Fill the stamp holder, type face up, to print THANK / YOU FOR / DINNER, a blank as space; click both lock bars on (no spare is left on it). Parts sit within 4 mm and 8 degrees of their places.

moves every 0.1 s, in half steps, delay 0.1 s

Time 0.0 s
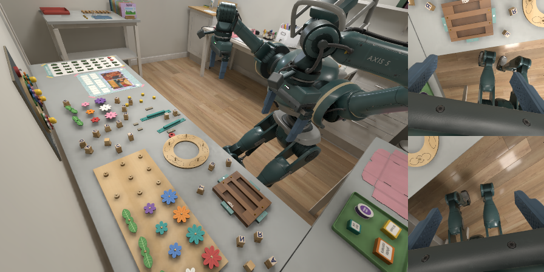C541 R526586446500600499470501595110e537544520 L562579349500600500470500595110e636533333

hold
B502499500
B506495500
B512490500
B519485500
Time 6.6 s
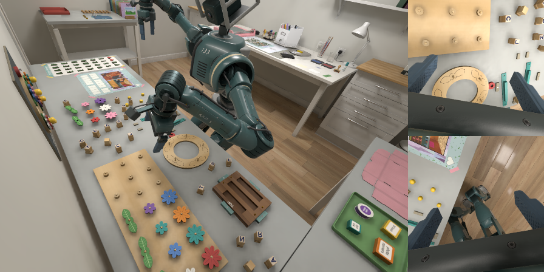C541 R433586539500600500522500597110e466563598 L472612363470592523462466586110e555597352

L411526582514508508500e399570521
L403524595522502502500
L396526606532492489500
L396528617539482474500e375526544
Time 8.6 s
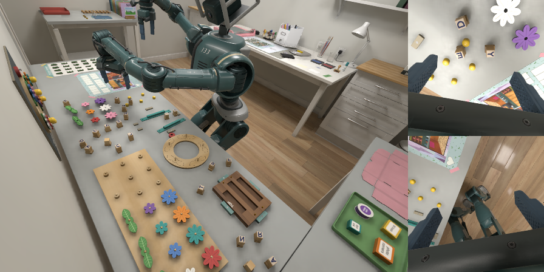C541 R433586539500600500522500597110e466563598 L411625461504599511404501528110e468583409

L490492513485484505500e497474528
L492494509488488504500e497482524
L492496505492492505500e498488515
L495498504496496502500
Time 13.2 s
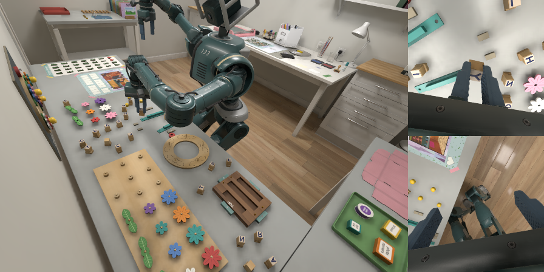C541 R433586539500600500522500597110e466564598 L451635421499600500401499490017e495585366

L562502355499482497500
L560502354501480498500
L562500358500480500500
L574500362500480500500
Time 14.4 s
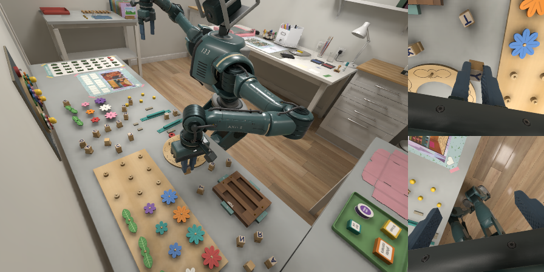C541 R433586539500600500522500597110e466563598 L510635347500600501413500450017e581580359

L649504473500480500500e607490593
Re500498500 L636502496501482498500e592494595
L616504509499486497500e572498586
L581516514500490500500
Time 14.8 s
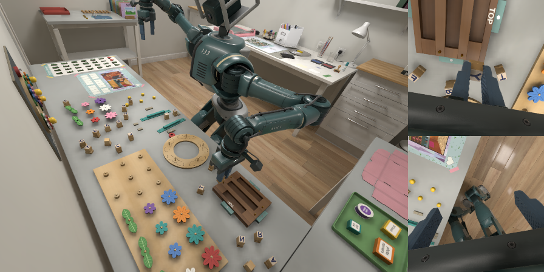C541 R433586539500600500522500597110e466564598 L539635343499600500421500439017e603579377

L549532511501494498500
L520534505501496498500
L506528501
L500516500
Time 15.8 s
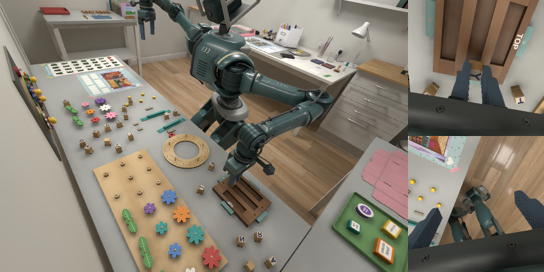C541 R433586539500600500522500597110e466562599 L548643345500600500423500436017e610579387

L503508507
L502510504
L502510501
L500510500
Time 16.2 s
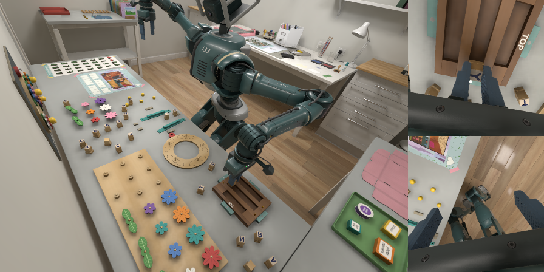C541 R433586539500600500522500597110e466562599 L549645346500600500423500436017e610579388

L499510502
L499510502
L497510501
L497508501
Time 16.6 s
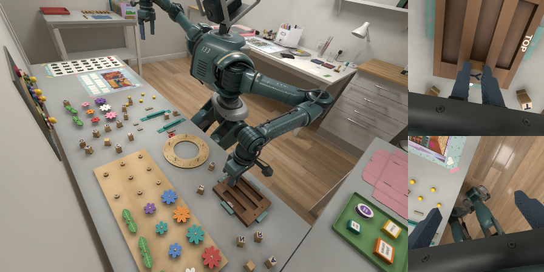C541 R433586539500600500522500597110e466562599 L549647347500600500424500436017e610579387

hold
hold
L500500500
hold
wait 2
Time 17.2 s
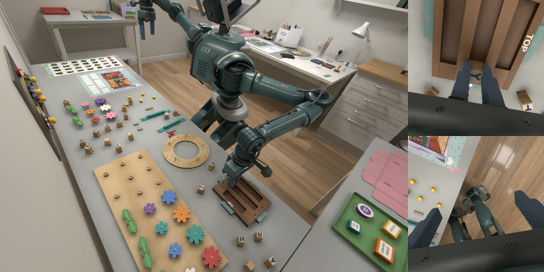C541 R433586539500600500522500597110e466562599 L549647347500600500423500436017e610579387

L500500500500500500517
hold
hold
hold
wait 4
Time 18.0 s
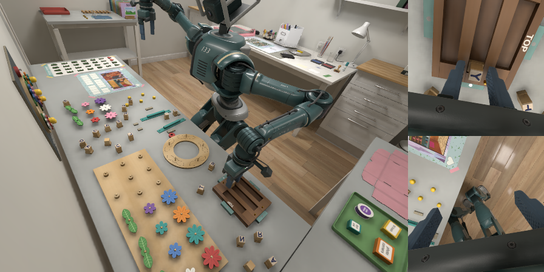C541 R433586539500600500522500597110e466562599 L549647347500600500423500436034e610579387

L500496500
L502470501
L499442502
L481448505498506499500
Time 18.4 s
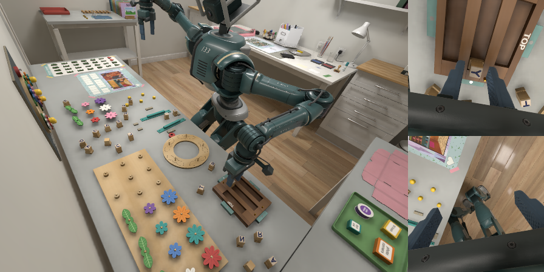C541 R433586539500600500522500597110e466562599 L549643347500600500423500436034e610578388

L454472510498514499500
L412492517500528500500e457508436
L380498525500538500500e428510410
L362500538500544500500e408508400
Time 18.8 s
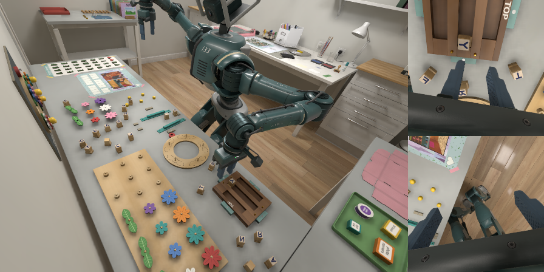C541 R434586539500600500522500597110e466562599 L536638349500600500415500447034e606577381

L360500553500546500500e395508404
L367498569499548502500e386510415
L374498581499548502500e377512426
L385498594500548500500
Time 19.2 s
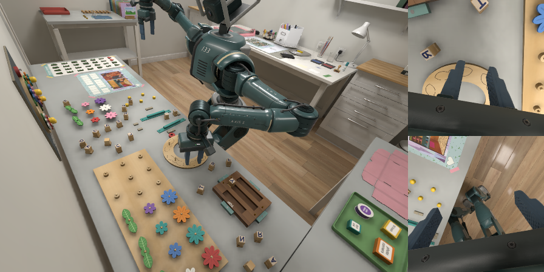C541 R433586539500600500522500597110e466562599 L507638361501600500402500478034e585579362

L393498604500550500500
L406500616500550500500
L420500625501550503500
L434500633501552503500
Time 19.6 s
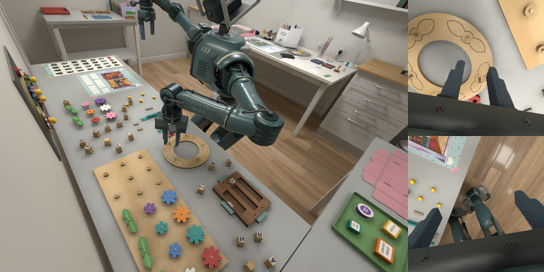C541 R433586539500600500522500597110e466562599 L486638384501600499401501513034e556582351

L449500639500552500500e349502507
L464500644500552500500
L478500648500552500500
L499500649502552501500
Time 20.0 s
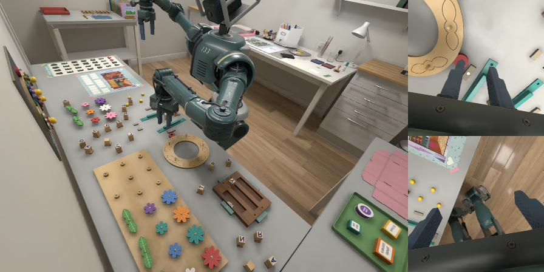C541 R433586539500600500522500597110e466562599 L476638413500600499413501549034e524583352

L512502647502552501500
L525506632502550501500
L531512615500544500500
L528522582501532498500
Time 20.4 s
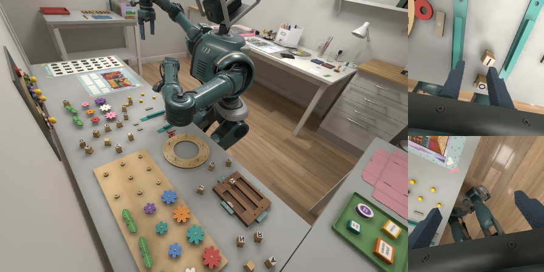C541 R433586539500600500522500597110e466562599 L479638442500600499436500577034e495585366

L518530551503520499500
L509522524
L505510508
L500502500500500500500
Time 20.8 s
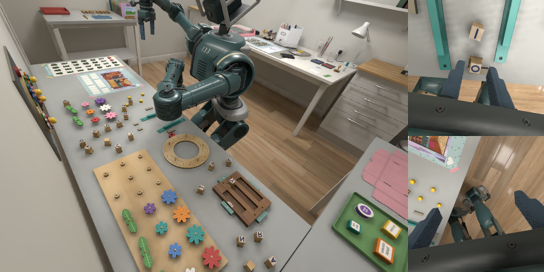C541 R433586539500600500522500597110e466562599 L483643452500600500446500584034e485589377

hold
hold
hold
L502516504500498500500
L504530505500496500500e498512503
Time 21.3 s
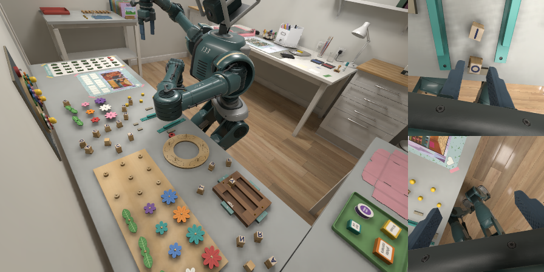C541 R433586539500600500522500597110e466562599 L482643452500600500446500584034e485589377

L502534504
L500528500
L500516500
hold
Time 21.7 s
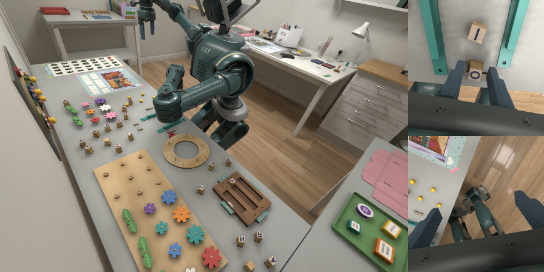C541 R433586539500600500522500597110e466562599 L483650452500600500445500583034e485592377

hold
L502500501500500500477
hold
hold
hold
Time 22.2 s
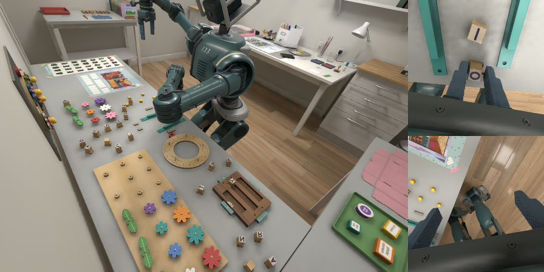C541 R433586539500600500522500597110e466562599 L483650452500600500445500583021e485592377

hold
hold
L500494500500500500493
L500462500
L498428496500498500500
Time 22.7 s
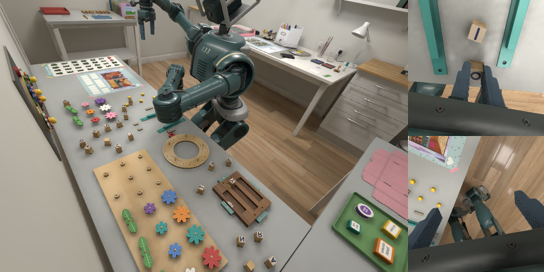C541 R433586539500600500522500597110e466562599 L483649452500600500445500583017e485592377

L492428479500492500500
L483450455500484500500
L470474419500470500500
L461490387500458500500
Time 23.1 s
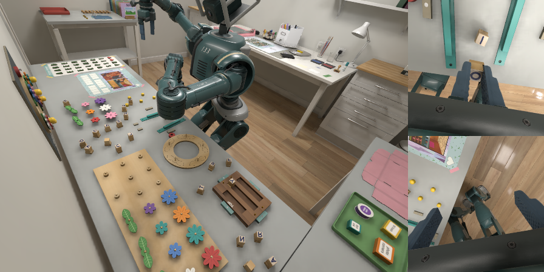C541 R433586539500600500522500597110e466562599 L481636446500600500438500578017e488585373

L466500367500452500500
L480500359500452500500e629494429
L495500357500452500500e636488442
L509500358500452500500
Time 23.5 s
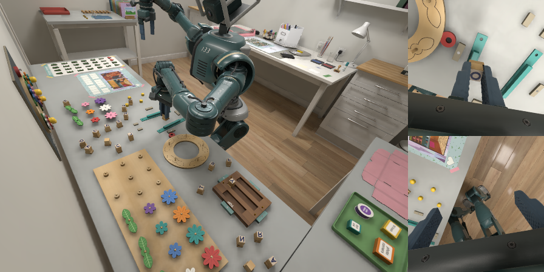C541 R433586539500600500522500597110e466562599 L475635418500600501415500553017e512584356

L525500361500454500500
L538500364498454499500
L554500369498454499500
L567500374498454499500
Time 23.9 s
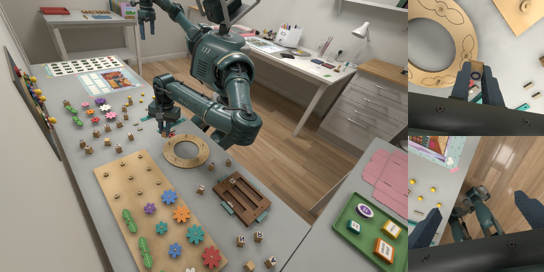C541 R433586539500600500522500597110e466562599 L481636389500600500402500522017e541582350

L580500383500456500500
L591502389500456500500
L600502399500456500500
L609500409498458499500e617492554
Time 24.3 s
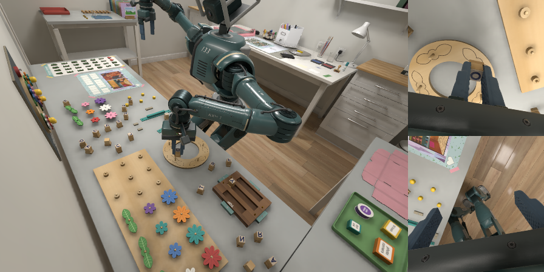C541 R433586539500600500522500597110e466562599 L498636365500600501401500490017e569580354

L618500421498458499500e612496565
L626502431500458500500e606494576
L632502444501458498500e596494581
L634500457501460498500e586494587
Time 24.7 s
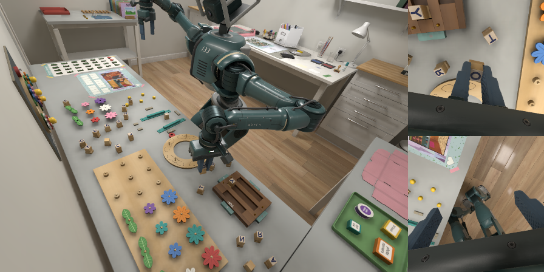C541 R433586539500600500522500597110e466562599 L523636349499600500408499460017e593579368

L624500469500464500500e572494586
L608500479500468500500e557496576
L578506486501478498500e536498552
L549514492501486498500e521504531
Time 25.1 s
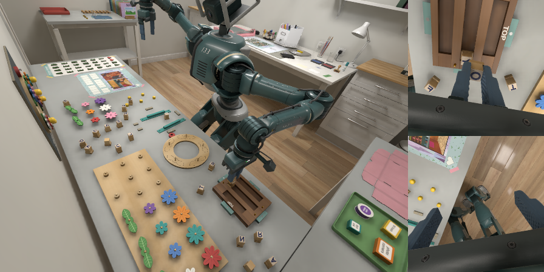C541 R433586539500600500522500597110e466563598 L548636343499600500421500439017e609578385

L521534496
L505548499498498499500
L500536500
L499514502
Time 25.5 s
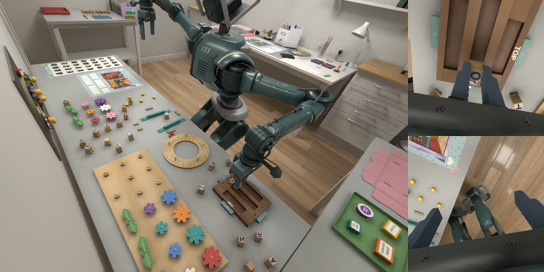C541 R433586539500600500522500597110e466562599 L553643343500600500424500435017e611579389

hold
hold
hold
L497504501
L496508502
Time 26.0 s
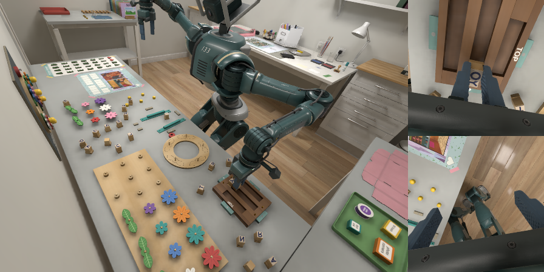C541 R433586539500600500522500597110e466562599 L552644343500600500424500436017e611579389

L496510502
L499510502
L500510500
L500510500
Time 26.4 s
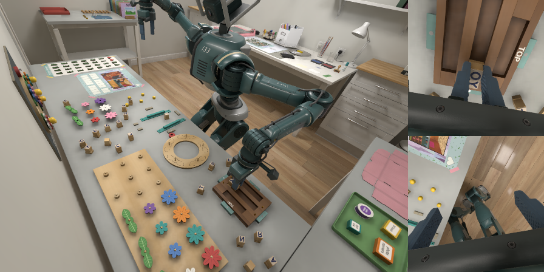C541 R433586539500600500522500597110e466562599 L552646343500600500424500436017e611579388

L499510502
L498510503
L499508502
hold
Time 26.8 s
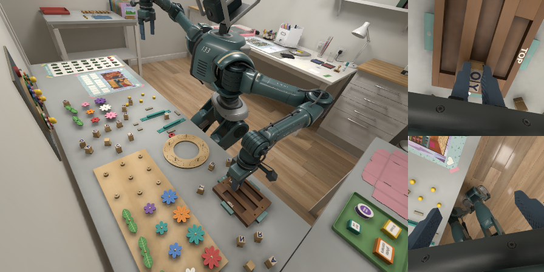C541 R433586539500600500522500597110e466562599 L552648343500600499424500435017e611579388

hold
L500500500500500500500
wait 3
L500500500500500500517
hold
hold
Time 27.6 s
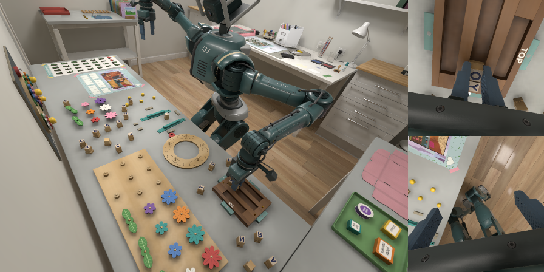C541 R433586539500600500522500597110e466562599 L552648343500600499424500435018e611579388

hold
L500498500
L500470500
L497442501
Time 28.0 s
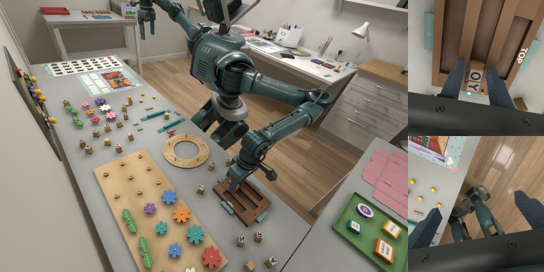C541 R433586539500600500522500597110e466562599 L552647343500600499424500435034e611579388

L480446498503504499500
L455472489503506499500
L415490486500512500500e453506432
L381496491498518499500e428510410
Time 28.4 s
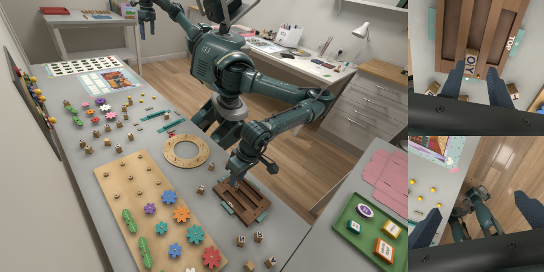C541 R433586539500600500522500597110e466562599 L547638342500600500422500437034e608577385

L359498509500522500500e413512403
L356500525500522500500e404508412
L360500542499522502500e393506422
L364500556499522502500e390510431
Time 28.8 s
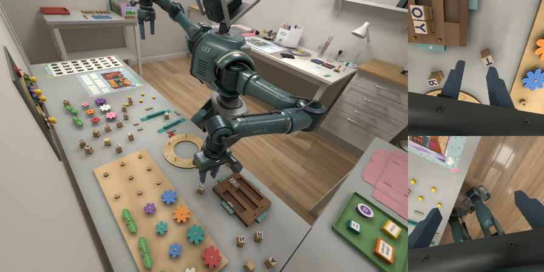C541 R433586539500600500522500597110e466562599 L520638344501600500414501449034e591579366

L368498568499522502500
L375498576499522502500
L381498585500522500500
L384498591500522500500
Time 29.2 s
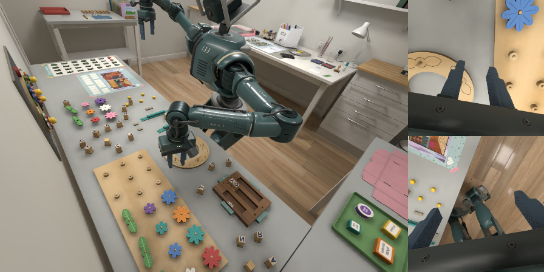C541 R433586539500600500522500597110e466562599 L493638357501600500407500463034e567581353

L379500588502520501500
L375500579501518503500
L370498569501518503500e354502514
L365498561500516500500e354498529
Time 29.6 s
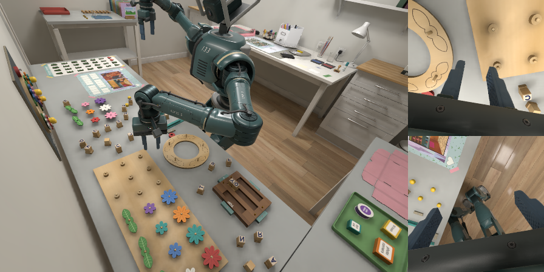C541 R433586539500600500522500597110e466562599 L467638375501600500403501477034e538583350

L361498556500514500500e357500544
L361500556500512500500e365500557
L359498555501512503500
L360498553501512503500
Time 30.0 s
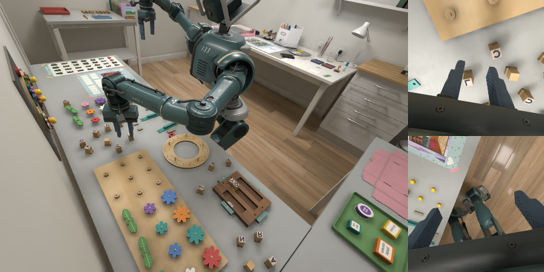C541 R433586539500600500522500597110e466562599 L439638387501600500401501487034e508583358

L373502547501510503500
L391510542499508502500
L420522529
L447530517499504502500
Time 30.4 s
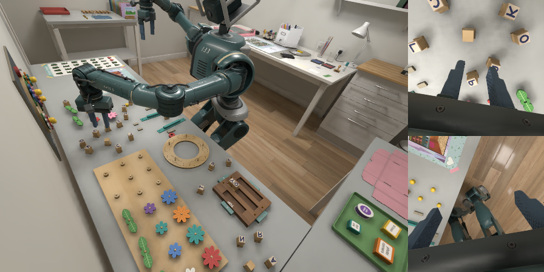C541 R433586539500600500522500597110e466562599 L413639397501600500400501494034e484583377

L474524505
hold
L499502497
hold
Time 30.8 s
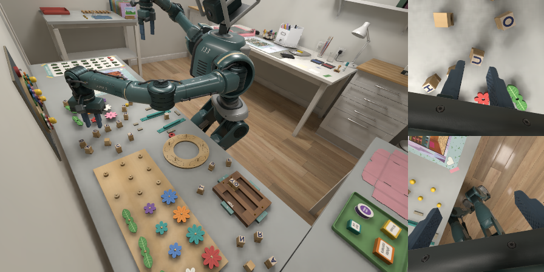C541 R433586539500600500522500597110e466562599 L406643400500600500400500496034e479585385

hold
hold
L499518497500510500500
L499536495500518500500
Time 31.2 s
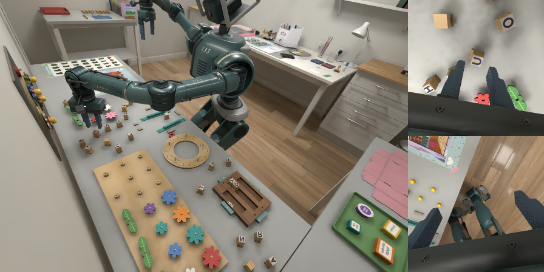C541 R433586539500600500522500597110e466562599 L406643400500600500400500496034e479585384

L500540496500514500500
L499530497
L500516500
hold
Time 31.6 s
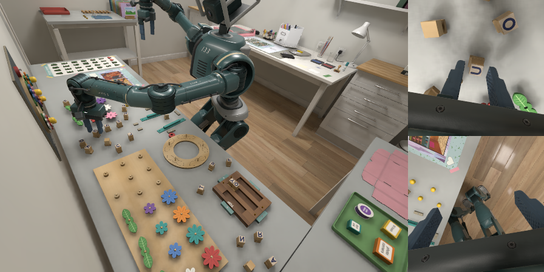C541 R433586539500600500522500597110e466562599 L406650399500600500400500505034e479589385

hold
hold
L500500500500500500477
hold
hold
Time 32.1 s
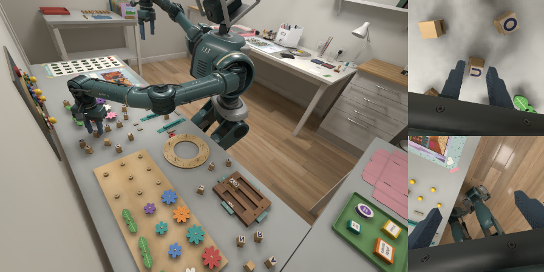C541 R433586539500600500522500597110e466562599 L406651399500600500400500504029e479589385

hold
hold
hold
L500478500500500500493e498484499
L500440500e500466496
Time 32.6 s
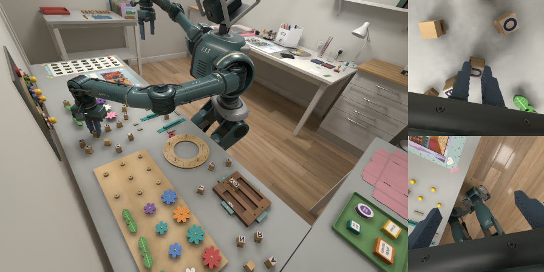C541 R433586539500600500522500597110e466562599 L406651399500600500400500504017e479589385

L513422494500504500500e510456480
L536436487500508500500e528470458
L571462471500516500500e559484426
L607482455500526500500
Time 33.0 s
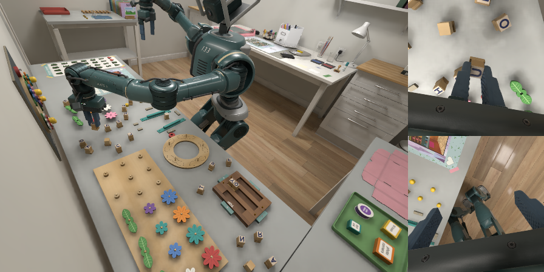C541 R433586539500600500522500597110e466562599 L409638398500600500400500507017e482582380

L635498443501534498500
L646502441501538498500
L647504442499542497500
L646502441499546497500
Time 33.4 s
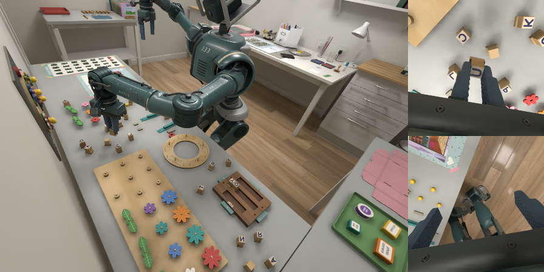C541 R433586539500600500522500597110e466562599 L434636387499600500404499529017e504582360

L644502440499552497500e646490452
L643504437499558497500
L639504432499564497500
L633502424499568497500
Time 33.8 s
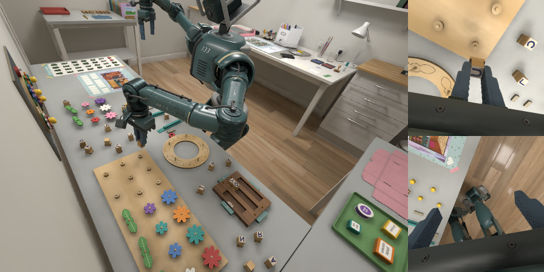C541 R433586539500600500522500597110e466562599 L464636375499600500421499561017e535581350

L625502417499572497500
L621502412499576497500
L620502414499578497500
L625502421499580497500
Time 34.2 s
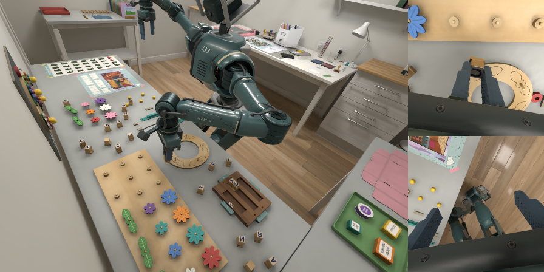C541 R433586539500600500522500597110e466562599 L490636359499600500461500592017e565581353

L632502432499580497500e615496558
L636500444501580498500e610498569
L640502458500580500500e604500579
L645502468498580499500e598496589
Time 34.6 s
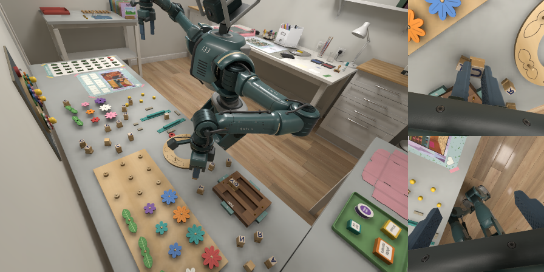C541 R433586539500600500522500597110e466562599 L517636344500600500516500599017e590580365

L639502479498576499500e585494591
L624500488498568499500e564500580
L597502493501552498500
L566506495501536498500
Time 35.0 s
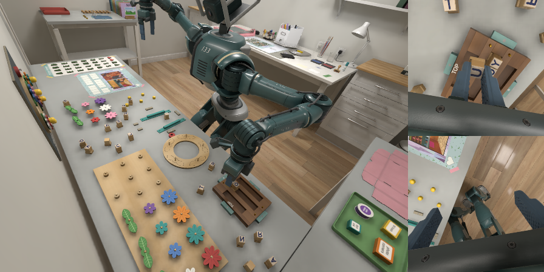C541 R433586539500600500522500597110e466562599 L546636340499600500564500577017e607579383

L534522497500520500500
L513542498
L503544499498502499500
L498526499
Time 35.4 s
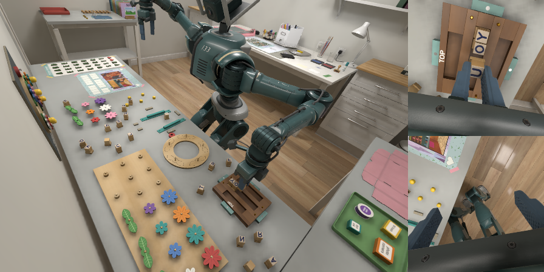C541 R433586539500600500522500597110e467562599 L556640339499600500576500565017e611579389

L497506501500500500500
hold
hold
hold
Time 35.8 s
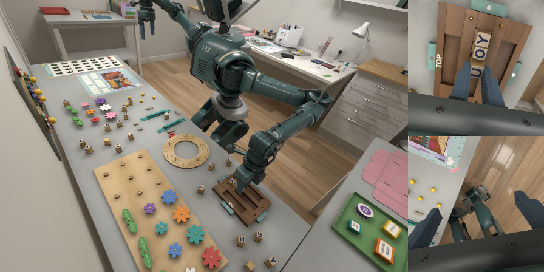C541 R433586539500600500522500597110e467562599 L555644339500600500576500565017e611580389

L500500500
L499504502
L497506505
L497508505
L498508503
L499510502
